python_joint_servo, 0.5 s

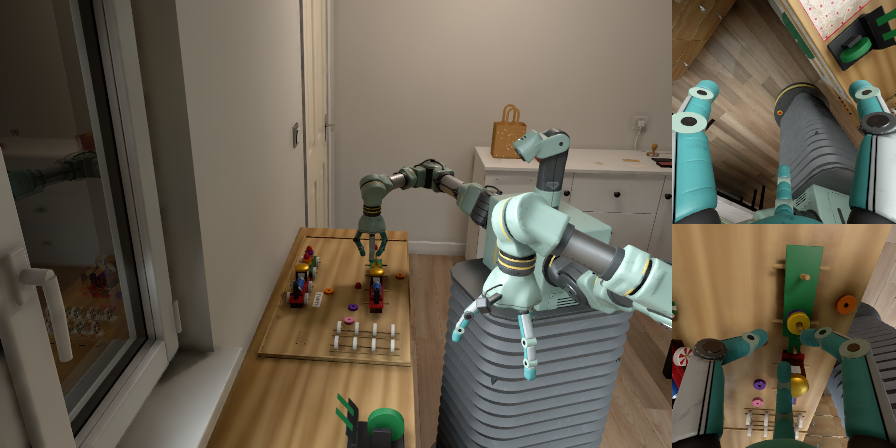R joints 111 90 -109 120 -125 112 39, 326 -468 892, 0 0 -100, -71 71 0, 42, tips 0 -29 147, 25 14 146, -25 15 147. L joints 148 66 -117 105 -116 142 -48, 363 398 1132, 0 0 -100, 85 -52 0, 142, tips 0 82 147, 71 -41 147, -71 -41 147. Torso joints 295. Base. Camera 849 1094 1697, -23 -89 -39, -97 25 0
right.servo_j([1.941, 1.573, -1.907, 2.100, -2.190, 1.949, 0.679])
right.gripper.move(0.042)
right.move_thumb(0.000, -0.029, 0.147)
right.move_index(0.025, 0.014, 0.146)
right.move_middle(-0.025, 0.015, 0.147)
left.servo_j([2.585, 1.147, -2.048, 1.831, -2.032, 2.472, -0.838])
left.gripper.move(0.142)
left.move_thumb(0.000, 0.082, 0.147)
left.move_index(0.071, -0.041, 0.147)
left.move_middle(-0.071, -0.041, 0.147)
torso.move(0.295)
base.move(0.000, 0.000, 0.000)

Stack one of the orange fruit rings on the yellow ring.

right.servo_j([1.804, 1.179, -1.991, 1.728, -1.999, 1.616, 0.934])
right.gripper.move(0.041)
right.move_index(0.025, 0.015, 0.146)
left.servo_j([2.585, 1.151, -2.047, 1.836, -2.032, 2.471, -0.834])
torso.move(0.296)
